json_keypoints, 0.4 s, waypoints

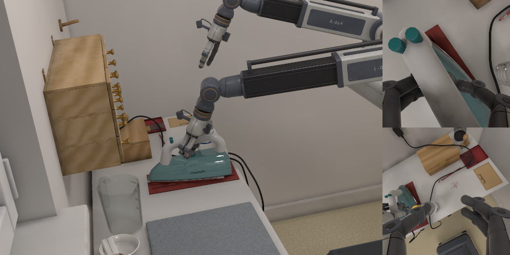R 665 -288 318, 47 -9 -88, -42 -90 -13, 49, tips 0 -34 145, 12 33 146, -12 33 146. L 791 -46 89, 35 -19 -92, -61 -79 -7, 30, tips 0 24 129, 12 -18 129, -12 -27 131. Camera 988 1544 867, -12 -91 -39, -98 18 -11
{"right": {"points": [609.3, -276.5, 423.7, 679.7, -256.7, 322.4, 650.5, -319.1, 313.8], "thumb": [0.0, -33.8, 145.3], "index": [11.5, 32.7, 146.4], "middle": [-11.5, 32.6, 146.0]}, "left": {"points": [749.3, -23.2, 199.1, 775.8, -65.7, 87.3, 806.1, -26.7, 90.6], "thumb": [0.0, 23.9, 129.3], "index": [11.5, -18.2, 128.7], "middle": [-11.5, -27.4, 131.0]}}

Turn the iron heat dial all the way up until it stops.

{"right": {"points": [609.6, -276.5, 423.6, 680.1, -256.5, 322.3, 650.8, -319.3, 313.6], "thumb": [0.0, -34.4, 145.2], "index": [11.5, 33.3, 146.3], "middle": [-11.5, 32.7, 145.9]}, "left": {"points": [745.6, -40.6, 198.6, 784.3, -76.4, 86.2, 800.9, -15.2, 90.4], "thumb": [0.0, 31.8, 129.3], "index": [11.5, -28.5, 129.7], "middle": [-11.5, -30.6, 130.1]}}
